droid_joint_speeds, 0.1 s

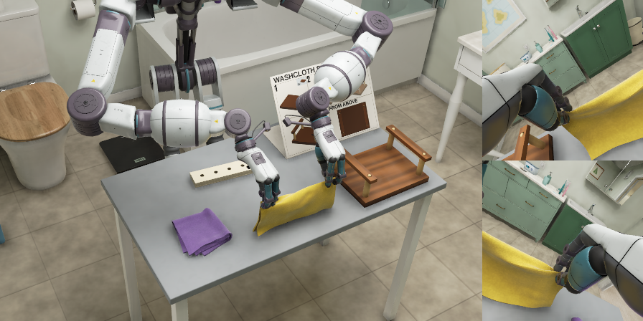R joints 77 30 -83 105 17 -70 74, 735 42 935, 23 4 -97, 96 15 24, 0, tips 22 45 152, 34 63 154, 7 61 154. L joints 68 58 -73 116 17 -69 78, 702 266 936, 22 5 -97, -96 -17 -23, 0, tips 21 -45 154, 34 -62 155, 8 -64 154. Torso joints 530. Base. Camera 1981 -494 2221, -72 26 -64, 32 95 2

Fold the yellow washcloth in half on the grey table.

[0.08, -0.11, 0.02, -0.30, -0.22, 0.24, 0.02, 1.00, 0.000, 0.000, 0.000, 0.000, 0.000, 0.000, 0.000, 0.000, 0.000, 0.08, -0.12, 0.05, -0.27, -0.21, 0.16, -0.02, 1.00, 0.000, 0.000, 0.000, 0.000, 0.000, 0.000, 0.000, 0.000, 0.000, -0.002, 0.000, 0.000, 0.00]
